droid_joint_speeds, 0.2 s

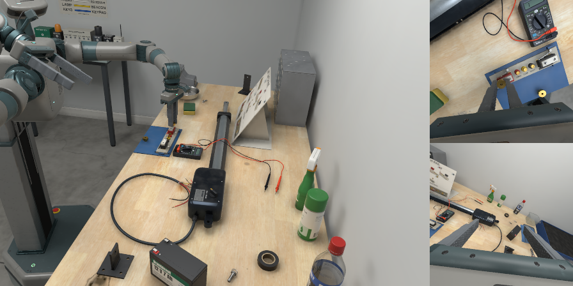R joints 29 90 46 141 -87 111 40, 361 -492 1360, 83 -24 -50, -12 -96 27, 128. L joints 88 16 -88 89 -92 91 -139, 627 16 962, 1 0 -100, -52 -85 0, 24. Torso joints 715. Base. Camera 620 -1434 1721, 13 85 -51, 99 -12 6

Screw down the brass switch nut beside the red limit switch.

[0.00, 0.00, 0.00, 0.00, 0.00, 0.00, 0.00, 0.00, 0.00, 0.00, 0.00, 0.00, 0.00, 0.00, 0.00, 0.89, 0.000, 0.000, 0.000, 0.00]
